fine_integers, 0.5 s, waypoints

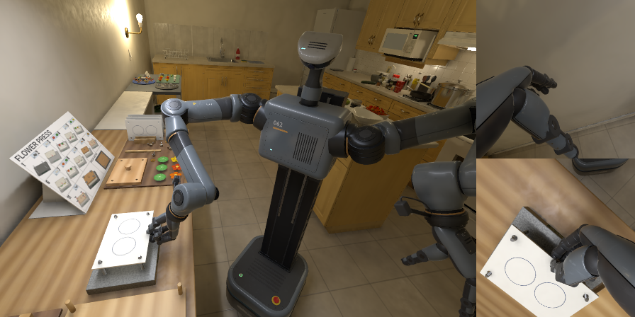R 588 -249 957, 63 -67 -40, -38 19 -91, 0, tips 21 55 116, 25 68 127, 6 66 126, -13 40 67. L 379 443 1116, -1 0 -100, -50 -87 1, 96, tips 17 13 122, 29 -106 123, 6 -107 125, -18 -107 121. Camera 839 223 1548, -72 -45 -53, -57 82 8
58830,-24932,95698,-10426,21482,-14883,0,2132,5534,11621,2537,6803,12666,560,6578,12605,-1309,4011,6687,37891,44298,111613,30275,-8141,-117,9600,1686,1264,12196,2906,-10598,12349,560,-10690,12459,-1799,-10703,12099

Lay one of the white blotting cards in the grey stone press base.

58998,-25102,93845,-10904,22308,-13798,0,2279,6571,11012,2435,5761,12428,560,5909,12365,-1313,4040,6723,37905,44281,111619,30277,-8141,-120,9600,1684,1264,12196,2906,-10598,12349,560,-10690,12459,-1799,-10703,12099
